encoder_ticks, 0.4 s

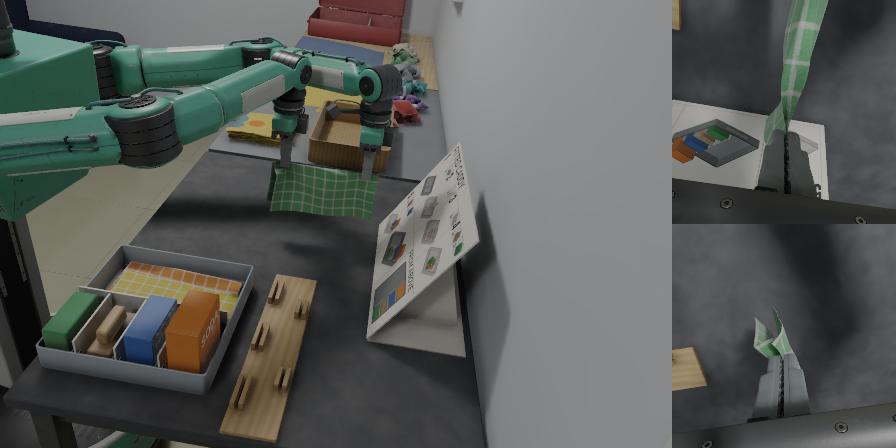R joints 101 -14 -89 59 -81 94 -114, 573 217 991, 1 0 -100, -13 99 0, 2. L joints 98 28 -87 59 92 -98 39, 760 240 992, 1 0 -100, -13 99 0, 2. Torso joints 537. Base. Camera 911 -821 1523, -16 83 -53, 96 26 11
3198,1883,1041,2720,1128,3118,755,2,3159,2361,1053,2717,3099,931,2495,2,537,0,0,2048

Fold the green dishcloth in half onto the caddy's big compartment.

3198,1884,1041,2721,1128,3118,756,0,3160,2360,1053,2716,3099,931,2495,0,537,0,1,2048
